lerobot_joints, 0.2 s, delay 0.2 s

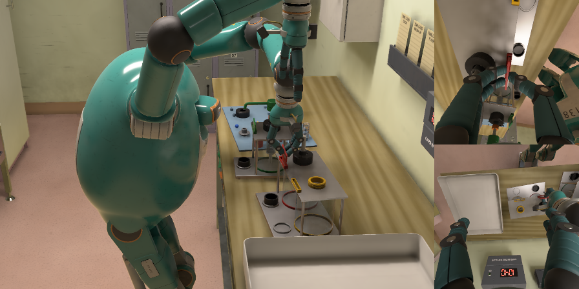R joints 4 139 33 86 139 -107 -67, 342 -351 450, 0 0 -100, 0 100 0, 126, tips 0 -75 146, 12 74 147, -12 74 147. L joints 124 8 -83 72 -71 92 -84, 368 -155 189, 4 16 -99, -99 -14 -6, 0, tips 0 10 145, 12 -6 147, -12 -8 146. Torso joints 472. Base. Camera 128 -1537 868, 3 90 -43, 100 -4 0
{"right_j1.pos": 3.7, "right_j2.pos": 139.0, "right_j3.pos": 32.5, "right_j4.pos": 85.9, "right_j5.pos": 139.4, "right_j6.pos": -107.1, "right_j7.pos": -67.1, "right_grip.pos": 100, "right_thumb_x.pos": 0.0, "right_thumb_y.pos": -74.9, "right_thumb_z.pos": 145.6, "right_index_x.pos": 11.5, "right_index_y.pos": 73.6, "right_index_z.pos": 146.7, "right_middle_x.pos": -11.5, "right_middle_y.pos": 73.6, "right_middle_z.pos": 146.7, "left_j1.pos": 123.8, "left_j2.pos": 7.6, "left_j3.pos": -83.1, "left_j4.pos": 71.6, "left_j5.pos": -70.8, "left_j6.pos": 91.9, "left_j7.pos": -83.9, "left_grip.pos": 0, "left_thumb_x.pos": 0.0, "left_thumb_y.pos": 9.8, "left_thumb_z.pos": 145.1, "left_index_x.pos": 11.5, "left_index_y.pos": -6.4, "left_index_z.pos": 147.1, "left_middle_x.pos": -11.5, "left_middle_y.pos": -7.7, "left_middle_z.pos": 146.3, "t1.pos": 471.7, "forward.pos": 0.0, "left.pos": 0.0, "turn_left.pos": 0.0}

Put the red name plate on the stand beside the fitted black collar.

{"right_j1.pos": 3.7, "right_j2.pos": 139.0, "right_j3.pos": 32.5, "right_j4.pos": 85.9, "right_j5.pos": 139.5, "right_j6.pos": -107.1, "right_j7.pos": -67.1, "right_grip.pos": 100, "right_thumb_x.pos": 0.0, "right_thumb_y.pos": -74.9, "right_thumb_z.pos": 145.6, "right_index_x.pos": 11.5, "right_index_y.pos": 73.6, "right_index_z.pos": 146.8, "right_middle_x.pos": -11.5, "right_middle_y.pos": 73.6, "right_middle_z.pos": 146.8, "left_j1.pos": 122.5, "left_j2.pos": 9.2, "left_j3.pos": -82.9, "left_j4.pos": 74.5, "left_j5.pos": -72.0, "left_j6.pos": 88.9, "left_j7.pos": -82.6, "left_grip.pos": 0, "left_thumb_x.pos": 0.0, "left_thumb_y.pos": 3.3, "left_thumb_z.pos": 142.2, "left_index_x.pos": 11.5, "left_index_y.pos": -0.7, "left_index_z.pos": 144.9, "left_middle_x.pos": -11.5, "left_middle_y.pos": -2.8, "left_middle_z.pos": 144.5, "t1.pos": 471.7, "forward.pos": -0.1, "left.pos": 0.0, "turn_left.pos": 0.0}
